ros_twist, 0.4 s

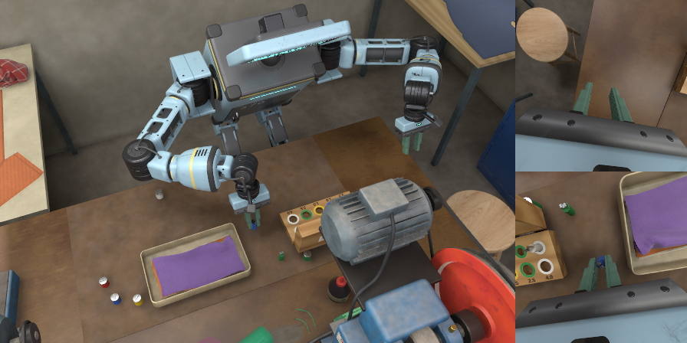R 558 -220 67, 26 0 -97, 0 -100 -1, 15. L 511 360 113, 27 1 -96, 0 -100 0, 32. Base. Camera 1249 -464 1239, -58 22 -78, 37 93 -1

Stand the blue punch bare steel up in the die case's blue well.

right_twist: {linear: {x: 0.011, y: 0.148, z: 0.053}, angular: {x: 0.00, y: 0.00, z: 0.00}}
right_gripper: {position: 0.000}
left_twist: {linear: {x: 0.000, y: 0.000, z: 0.000}, angular: {x: 0.00, y: 0.00, z: 0.00}}
left_gripper: {position: 0.032}
cmd_vel: {linear: {x: 0.000, y: 0.000}, angular: {z: 0.000}}
